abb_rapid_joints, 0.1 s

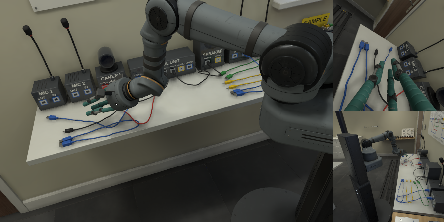R joints -71 82 72 95 -6 -59 111, 740 106 847, 89 11 -45, 44 7 89, 27. Torso joints 761. Base. Camera 134 632 1389, 38 -68 -63, -91 -40 -11
MoveAbsJ [-70.5,82.2,71.5,94.8,-6.4,-59.2,111.0], vmax, fine, tool0;
g_MoveTo 26.8;
Set_torso [761.3];
Set_base [0.0,0.0,0.0];

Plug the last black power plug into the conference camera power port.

MoveAbsJ [-65.6,76.6,75.6,89.9,-15.0,-59.3,113.5], vmax, fine, tool0;
Set_base [0.1,0.1,0.0];
